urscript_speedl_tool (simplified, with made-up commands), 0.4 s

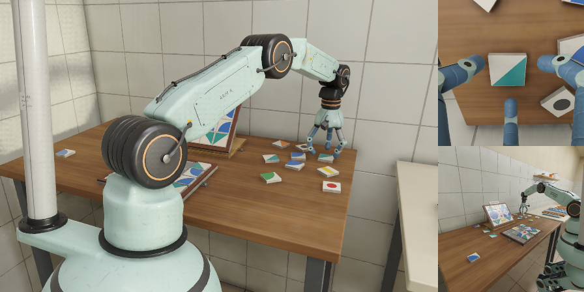R 355 436 1045, 0 100 1, -56 0 83, 67, tips 0 -42 147, 36 21 146, -36 20 147. Base. Camera 471, 0 37 93, 100 1 0

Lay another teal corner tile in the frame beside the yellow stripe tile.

speedl(in_tool([-0.009, -0.004, 0.051, -0.01, -0.02, 0.00]), a=5)
rq_move(135)
set_thumb([0.000, 0.000, 0.000])
set_index([0.000, 0.000, 0.000])
set_middle([0.000, 0.000, 0.000])
set_base([0.000, 0.000, 0.000])
